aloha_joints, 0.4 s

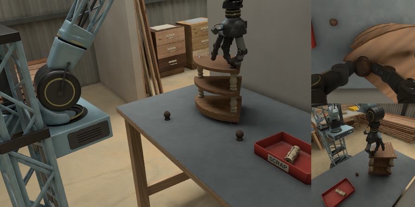R joints 11 31 4 89 -2 60 -87, 765 -106 292, 0 0 -100, 18 98 0, 25, tips 0 -26 175, 30 100 175, 0 22 178, -30 95 176. Torso joints 475. Base. Camera -215 -1014 684, 49 78 -39, 82 -57 -10
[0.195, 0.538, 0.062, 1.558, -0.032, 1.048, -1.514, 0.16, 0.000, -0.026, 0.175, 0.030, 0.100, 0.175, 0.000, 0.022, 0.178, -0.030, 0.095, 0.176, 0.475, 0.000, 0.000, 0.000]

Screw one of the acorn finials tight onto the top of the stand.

[0.123, 0.535, -0.039, 1.557, 0.023, 1.053, -1.089, 0.06, 0.000, -0.003, 0.166, 0.030, 0.099, 0.175, 0.000, -0.011, 0.162, -0.030, 0.095, 0.176, 0.476, 0.000, 0.000, 0.000]
